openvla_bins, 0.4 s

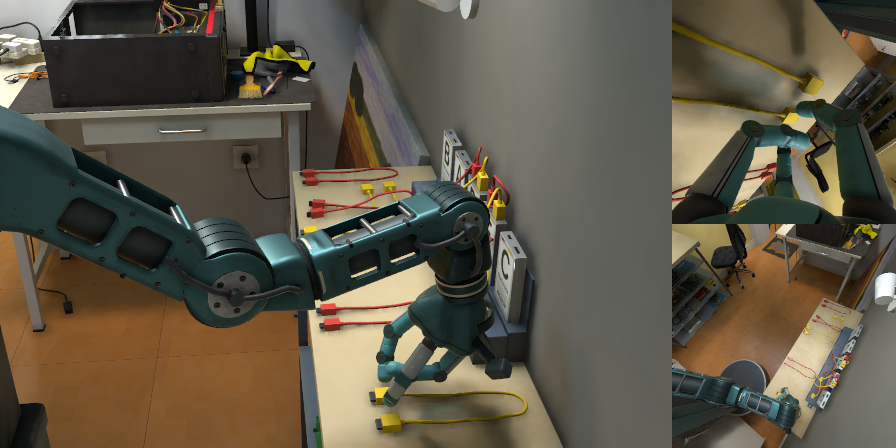R 79 202 1025, -48 79 38, -87 -40 -29, 32, tips 0 22 125, 22 13 152, -22 13 153. Base. Camera 688, 0 -88 -48

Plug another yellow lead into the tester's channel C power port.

128 134 131 128 128 128 55 128 128 128 128 128 128 128 128 128 128 128 128
